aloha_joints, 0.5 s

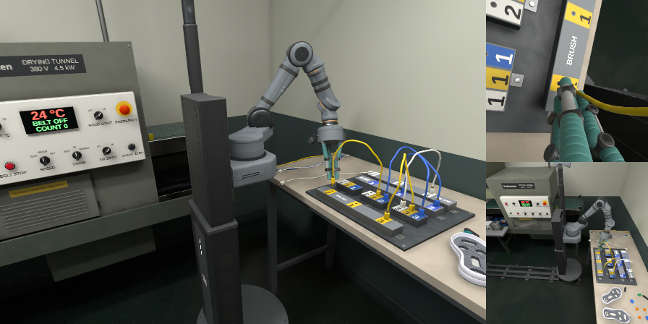R joints -41 65 26 130 -58 42 36, 377 -127 948, -21 -38 -90, -44 -78 44, 17. Torso joints 792. Base. Camera -355 -874 1385, 39 86 -34, 90 -43 -5
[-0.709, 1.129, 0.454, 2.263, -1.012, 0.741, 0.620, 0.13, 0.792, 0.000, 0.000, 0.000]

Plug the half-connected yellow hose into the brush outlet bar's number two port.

[-0.712, 1.153, 0.545, 2.249, -1.051, 0.676, 0.691, 0.00, 0.792, 0.000, 0.000, 0.000]
